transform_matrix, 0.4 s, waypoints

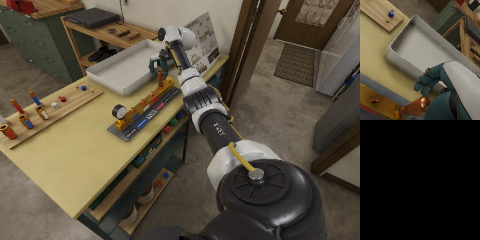R 600 -574 144, 5 1 -100, 99 10 5, 41, tips 14 17 124, 24 73 125, 7 74 125, -10 40 66, -21 40 58. Base. Head -50 44. Camera 77 -69 605, 41 -55 -73, -76 -64 5
matrix: -0.102 0.994 0.046 0.600 0.995 0.102 0.005 -0.574 0.000 0.046 -0.999 0.144; gripper: 0.041; thumb: 0.014 0.017 0.124; index: 0.024 0.073 0.125; middle: 0.007 0.074 0.125; ring: -0.010 0.040 0.066; little: -0.021 0.040 0.058
base: 0.000 0.000 0.000
head: -0.873 0.767

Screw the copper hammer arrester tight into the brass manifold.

matrix: -0.093 0.994 0.049 0.599 0.996 0.093 0.005 -0.579 0.001 0.049 -0.999 0.144; gripper: 0.039; thumb: 0.014 0.020 0.124; middle: 0.007 0.073 0.125; ring: -0.010 0.040 0.065; little: -0.021 0.039 0.059
head: -0.872 0.767
